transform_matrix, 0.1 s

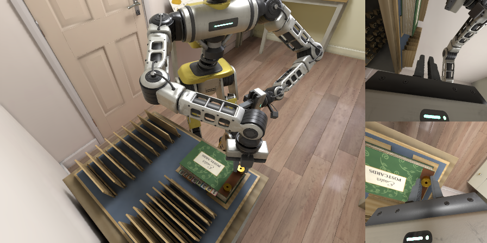R 532 -106 80, 0 0 -100, 40 92 0, 23. L 320 -21 123, 22 -97 2, 6 4 100, 10. Base. Camera 804 -340 642, -69 14 -71, 28 96 -7
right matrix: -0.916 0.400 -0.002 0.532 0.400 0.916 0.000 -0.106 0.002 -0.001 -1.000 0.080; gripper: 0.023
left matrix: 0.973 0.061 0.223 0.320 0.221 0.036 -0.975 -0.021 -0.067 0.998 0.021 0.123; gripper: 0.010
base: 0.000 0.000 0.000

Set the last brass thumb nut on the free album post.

right matrix: -0.607 0.795 0.001 0.532 0.795 0.607 -0.003 -0.107 -0.003 -0.001 -1.000 0.079; gripper: 0.000
left matrix: 0.973 0.059 0.223 0.320 0.221 0.036 -0.975 -0.021 -0.066 0.998 0.022 0.123
